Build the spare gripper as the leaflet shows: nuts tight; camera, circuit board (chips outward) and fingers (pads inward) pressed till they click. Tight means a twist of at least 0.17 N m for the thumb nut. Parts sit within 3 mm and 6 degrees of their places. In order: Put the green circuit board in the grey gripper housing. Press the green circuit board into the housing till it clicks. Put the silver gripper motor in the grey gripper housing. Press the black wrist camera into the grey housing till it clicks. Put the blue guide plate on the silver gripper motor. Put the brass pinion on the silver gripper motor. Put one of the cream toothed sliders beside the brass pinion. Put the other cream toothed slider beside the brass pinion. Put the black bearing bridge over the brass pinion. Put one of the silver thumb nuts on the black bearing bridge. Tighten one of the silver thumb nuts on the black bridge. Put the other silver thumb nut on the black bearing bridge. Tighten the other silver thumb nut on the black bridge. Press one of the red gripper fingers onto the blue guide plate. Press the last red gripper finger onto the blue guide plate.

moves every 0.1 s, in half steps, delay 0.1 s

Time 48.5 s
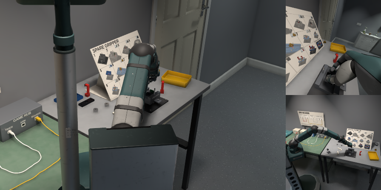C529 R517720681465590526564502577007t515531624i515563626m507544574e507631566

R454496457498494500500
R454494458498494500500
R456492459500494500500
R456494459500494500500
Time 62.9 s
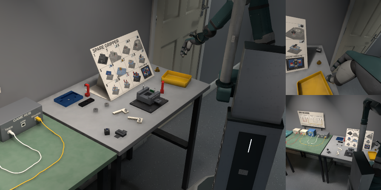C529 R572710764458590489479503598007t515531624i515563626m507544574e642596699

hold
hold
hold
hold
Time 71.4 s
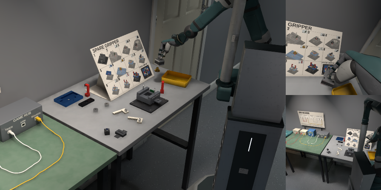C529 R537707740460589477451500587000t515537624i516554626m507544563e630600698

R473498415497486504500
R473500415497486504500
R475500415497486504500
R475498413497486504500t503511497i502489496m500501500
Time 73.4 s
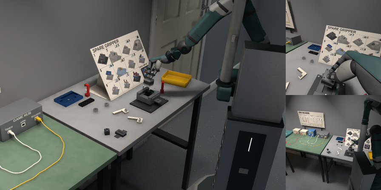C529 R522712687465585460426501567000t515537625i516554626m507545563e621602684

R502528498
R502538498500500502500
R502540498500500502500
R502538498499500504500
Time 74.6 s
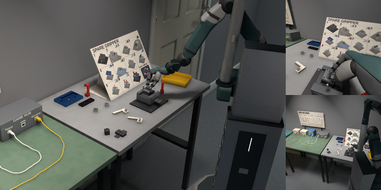C529 R522728687462583460426499567000t516537625i516554626m507545563e610610686

R502508500
R500518500
R500524500
R498528498
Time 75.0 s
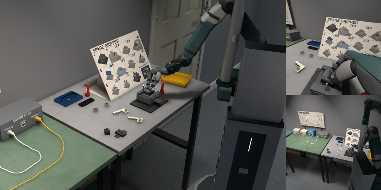C529 R523728687462583460426499568000t516538625i516555626m507545563e609610686

R496528497t500510497i502487496
hold
hold
R490522498
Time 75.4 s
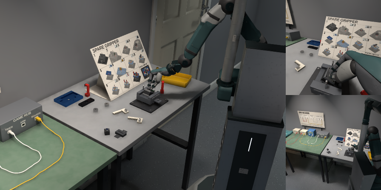C529 R524729687462583460426499568000t511542623i517551626m507545563e609611686

Rt505507498
hold
Ri502490496
R494514499
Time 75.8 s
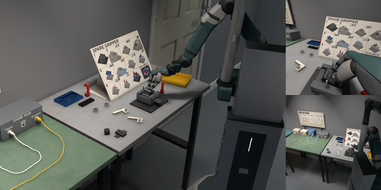C529 R524729687462583460426499567000t511542623i517551625m507545563e609611686

R496506499500500500500
R498498500
R500492500
R502484500
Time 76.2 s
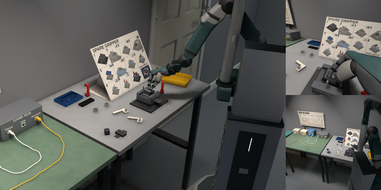C529 R524729686462583460426499567000t512542623i518550625m507545563e609610686

R502480502
R502478502
R502480502
R502486500
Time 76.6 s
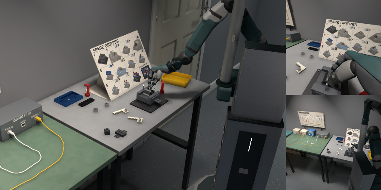C529 R524725687462583460426499568000t513541623i518550625m507545563e612608685

hold
R498500498t503502500i499498499
Rt503501500i500498499m500500502
Ri500498499m500499503
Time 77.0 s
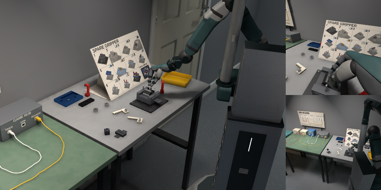C529 R524723687462583460426499567000t513541624i517551625m507545563e613607685

R502500500m500499504
Rt502501499
hold
Ri500498499m500500501
hold
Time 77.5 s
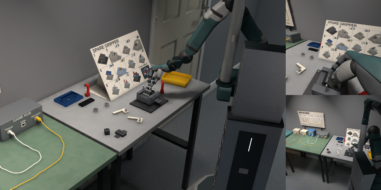C529 R524723687462583460426499568000t513540623i517551625m507544567e613607685

hold
Rt502498500i500502500m500500502
Rt502492501i499509501m500500505
Rt501489501i498513501m499500506
Ri498512501
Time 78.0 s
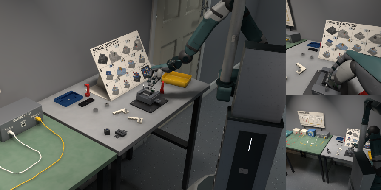C529 R524723687462583460426499568000t515536624i517556625m507544571e613607685

Rt500495500i499507500
hold
hold
hold
R501502504503498494500
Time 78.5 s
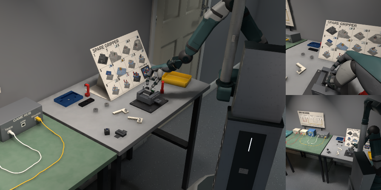C529 R524723687462583460426499568010t515529624i516565626m506544574e613607685

R502502510506496489500
R504502515508494487500t500500501
R504502513508494487500
R503502509505496491500
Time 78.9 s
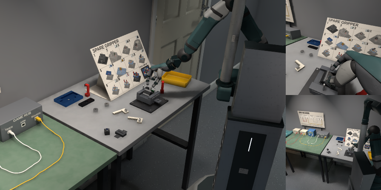C529 R525724688468587462424501566011t515529624i516565626m506544574e614607686

R501502504
R502508502
R502516502
R502522502
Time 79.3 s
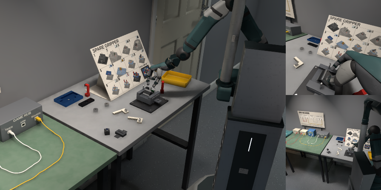C529 R525725690472589463423503564010t515529625i516565626m506544574e614607686

R502524502
R502522500
R502518500
R500512500
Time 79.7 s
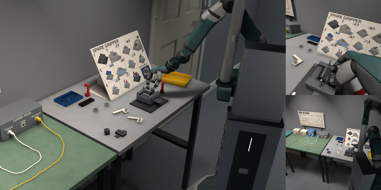C529 R525730690472589463423503564010t515529625i516565626m506544574e611609687

hold
hold
Rt500506500i500495500
hold
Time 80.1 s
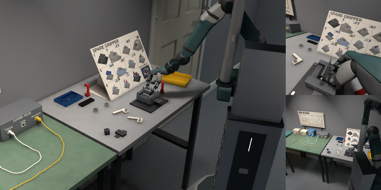C529 R525731690472589463423503564010t515529625i516565626m506544574e610610687

Rt500506500i500495500
Rt500506500i500495500
Rt500505500i500495500
Rt501506500i501495500
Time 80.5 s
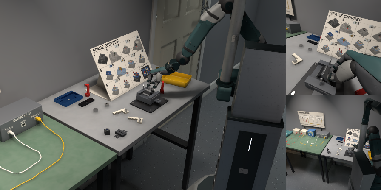C529 R525731690472589463423503564000t515537625i516558626m506544574e610610687

Rt500506500i500499500
Rt501505498i501495498
Rt501508496i502490496m501500498
Rt501510495i502487495m501500497
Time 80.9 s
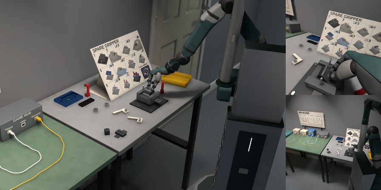C529 R525731690472589463423503564000t515539625i516557626m506544574e610610687

Ri502488496
Rm500500497
R502498500m500500497
R500494500m500500497
R500488498
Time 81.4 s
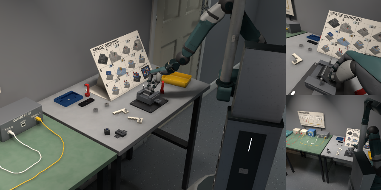C529 R525731690472589463423503564000t515539624i516556626m507544570e610610687

R498484498i501490496m500500497
R498484498
R497486495
R497488493498500502500m500500497
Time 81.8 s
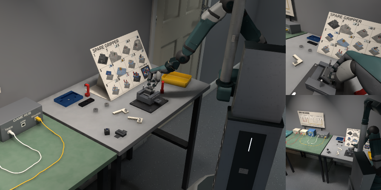C529 R525729690472589463423503564000t515539624i516556625m507544566e611609687

R495490491
R495492491
hold
hold
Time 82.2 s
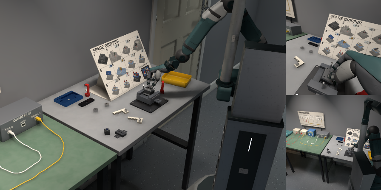C529 R524727688472588462423503564000t514539624i516556625m507544564e612608686

R500498498
hold
hold
hold
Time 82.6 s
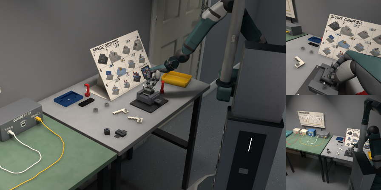C529 R524727688472588462423503564000t514539624i516556625m507544564e612608686

R500494500
R500490500500502502500t503511497m500501499
R504488503495506503500
R505490505493508505500
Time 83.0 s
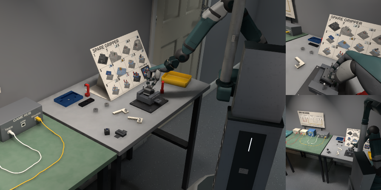C529 R524726688471588462423503564000t514539624i516556625m507545563e612608686

R504492503495506505500
hold
hold
hold
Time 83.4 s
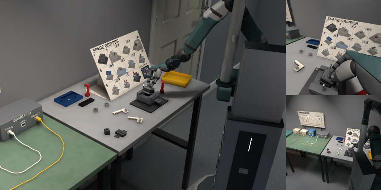C529 R524725689467586461426503567000t515539624i516556625m507545563e613607686

hold
hold
hold
R505500505503498496500
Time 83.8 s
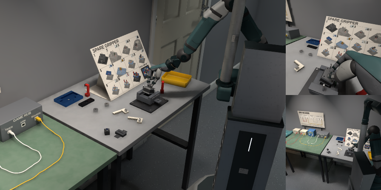C529 R524725689467586461426503567000t515539624i516556625m507545563e613607686

R509500509505496495500
R508500511505498495500
R507502507
R503504505
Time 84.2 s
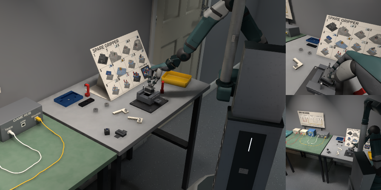C529 R525725690470588462425503566000t515539624i516556625m507545563e614607687

R502504500
R500502500
R500502498
R499502496
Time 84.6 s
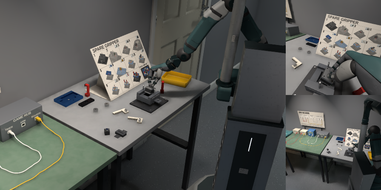C529 R526726691471588462425503566000t515539625i516556625m507545563e613607687

R497502493
R495504493498500502500
R495504493
R495504493
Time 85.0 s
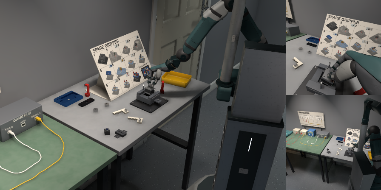C529 R525726690470588462425503566000t516539625i516556625m507545563e613608686

R495504493
R495504491498500502500
R495504493
R497502495
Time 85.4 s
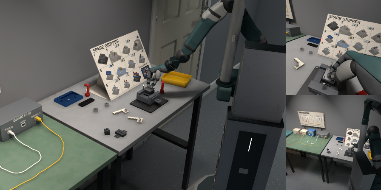C529 R524727688470587461425503566000t516539625i516556625m507545563e612608686

hold
R500496500
R500494500
R498492498
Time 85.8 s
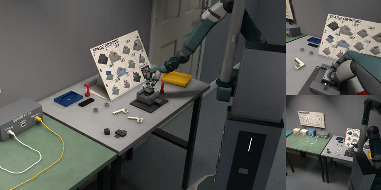C529 R523727688470587461425504566000t516539625i516556625m507545563e611609686

R497492495
R499494496
Rt501511496
hold
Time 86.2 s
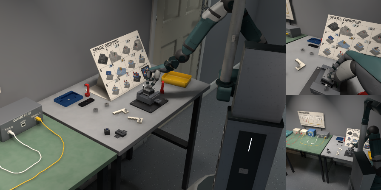C529 R523726687470587461425504566000t516539625i516556625m507545563e612608686

hold
hold
R500498500502498500500
R500498502504496499500
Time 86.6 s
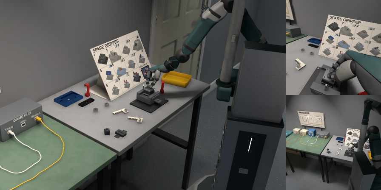C529 R523726687470587460425504566000t515539624i516556625m507545563e612608686

hold
R502500500
R502502500
R502504500
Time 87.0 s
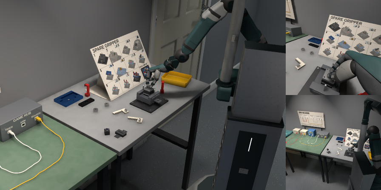C529 R523726687471588462424503564000t515539624i516556625m507545563e612608686

R502504500
R502506500
R502506500
R500504500
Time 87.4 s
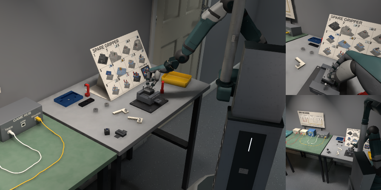C529 R523728687471588462424503565000t515539624i516556625m507545563e611609686

R500504500
hold
hold
hold
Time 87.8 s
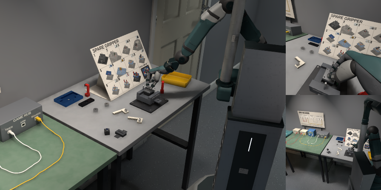C529 R523729688471588462424503565000t515539624i516556625m507545563e610609686

R502500500
hold
hold
hold
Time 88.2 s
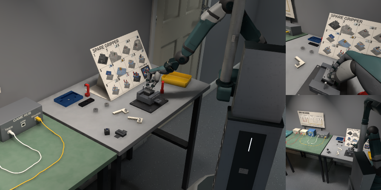C529 R523729688471588462424503565000t515539624i516556625m507545563e610610686

R498500498
R499504496498500502500
R499506496
R498506498
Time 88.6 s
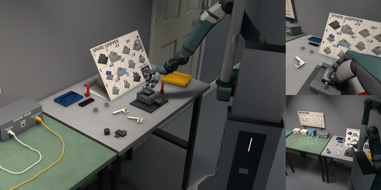C529 R523730687470587461424503565000t515539624i516556625m507545563e610610686

R498508498
R500508498
R500508498
R500506500
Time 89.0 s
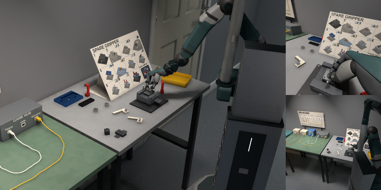C529 R523732687470587461424503565000t515539624i516556625m507545563e608611686

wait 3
R500500500
Rt500509497i501493498
R500498500t500503499i500498499
Rt500499500i500501500
Rt500497500i499503500
Rt500495500i499505500
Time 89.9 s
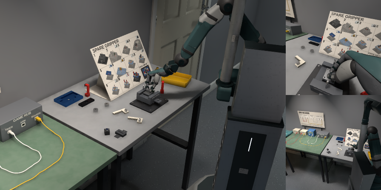C529 R523732687470587461424503565000t515538625i516557625m507545563e608611686

Rt500492500i499507500m500498503
Rt500494500i499505500m500499504
Rt500497500i500502500m500499507
Rm500500504
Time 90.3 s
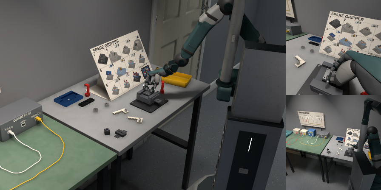C529 R523732687470587461424503565008t515531625i515563625m507544565e608611686

hold
R500498500m499500502
R500486500
R500472500m500500502
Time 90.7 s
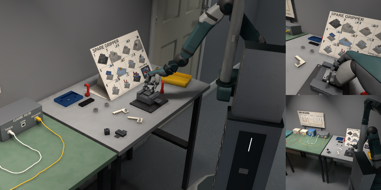C529 R523732687470587461424503565008t515530625i515564625m507544569e608611686

R502464500m500500502
R502466498m500500502
R500478500m500500502
R500492500m500500502
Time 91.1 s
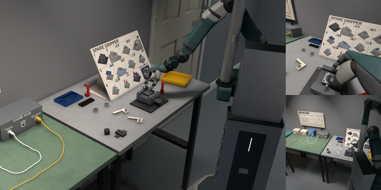C529 R523725687470587461424503565008t515530625i515563625m506543572e612608685

Rm500500502
hold
hold
R508478511500502500500
R516458525500506502500
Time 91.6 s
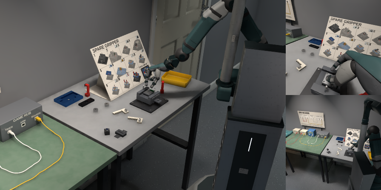C529 R523724687470587461424503565008t515530625i515563625m506543574e613607685

R535450552500512502500
R549458576500518500500
R555464591500520500500
R558470596502522500500
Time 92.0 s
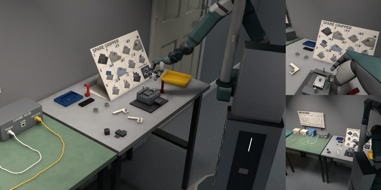C529 R529716697466587463429502571008t515530625i515563625m506543574e622602687

R561478600502524500500
R563486603502524500500
R561494600502524500500
R558498594502524500500
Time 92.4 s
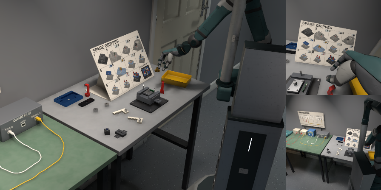C529 R540711716460587470442501581008t515530625i515563625m506543574e632598691

R550500583502520500500
R542502569502516498500
R526502544500510498500
hold
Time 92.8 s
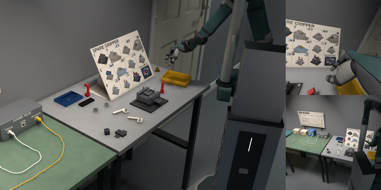C529 R550710733456587477454500589008t515530625i515563625m506543574e636597694

hold
hold
hold
hold
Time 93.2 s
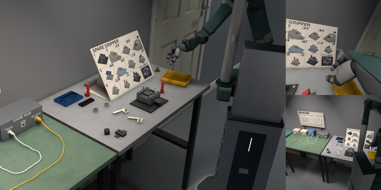C529 R551711735456587478456501590008t515530625i515563625m506543574e637597695

R502500502
hold
hold
hold
B497500497
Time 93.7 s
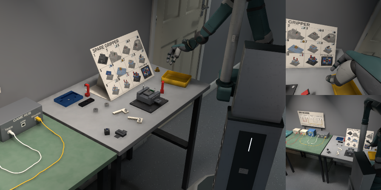C529 R552711735456587478456501590008t515530625i515563625m506543574e637597695

B490500489
B479500478
R502498498 B467501466
B456502454
